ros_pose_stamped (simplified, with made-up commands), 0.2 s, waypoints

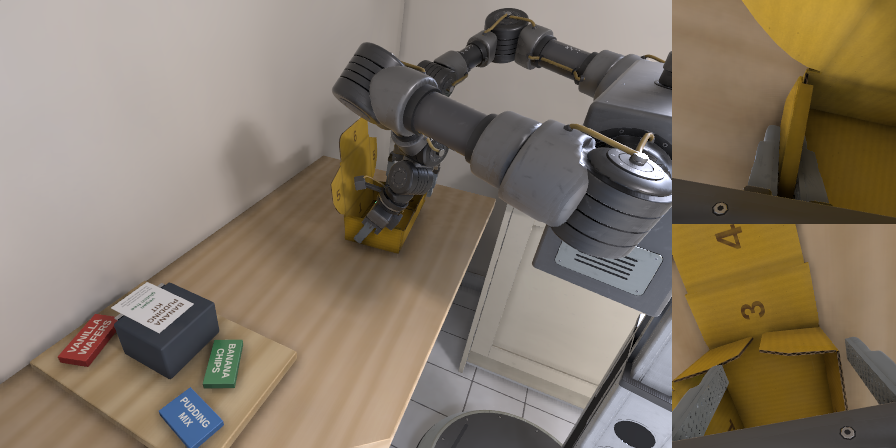R 523 -133 980, 6 1 -100, -96 -26 -6, 106. L 524 83 928, 47 14 -87, 28 -96 0, 10. Base. Camera 49 785 1517, 52 -66 -55, -77 -63 3
right_pose: {position: {x: 0.5231, y: -0.1331, z: 0.9803}, orientation: {x: -0.795, y: 0.606, z: -0.019, w: 0.023}}
right_gripper: {position: 0.1056}
left_pose: {position: {x: 0.5235, y: 0.0828, z: 0.9281}, orientation: {x: -0.957, y: -0.136, z: -0.252, w: 0.035}}
left_gripper: {position: 0.0095}
base: {forward: 0.0000, left: 0.0000, turn_left: 0.000}

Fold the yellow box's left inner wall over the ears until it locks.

right_pose: {position: {x: 0.5260, y: -0.1332, z: 0.9792}, orientation: {x: -0.795, y: 0.606, z: -0.017, w: 0.022}}
left_pose: {position: {x: 0.5253, y: 0.0835, z: 0.9103}, orientation: {x: -0.951, y: -0.132, z: -0.275, w: 0.038}}
left_gripper: {position: 0.0078}
